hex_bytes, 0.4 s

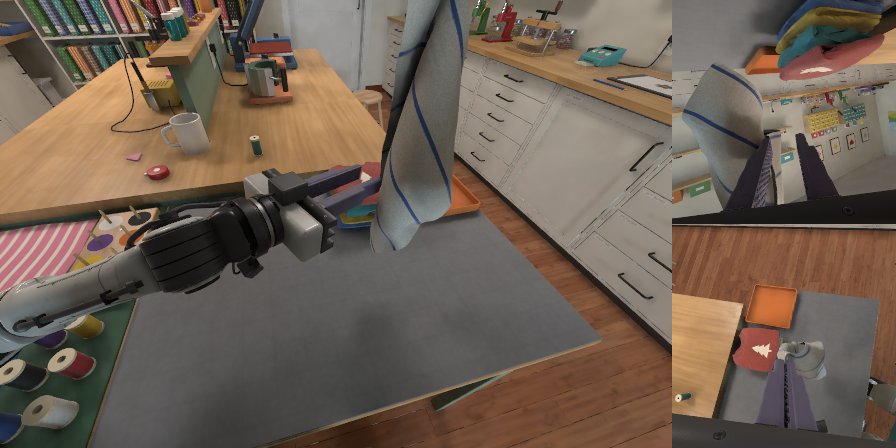R 80 -3 297, 24 91 33, 31 25 -92, 2. L 43 232 323, 73 14 67, -67 -4 74, 32. Base. Head 0 46. Camera 1257, 0 72 70, 100 0 0

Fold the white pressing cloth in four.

800800800800800800FFF800800800800800800C06800800800800800
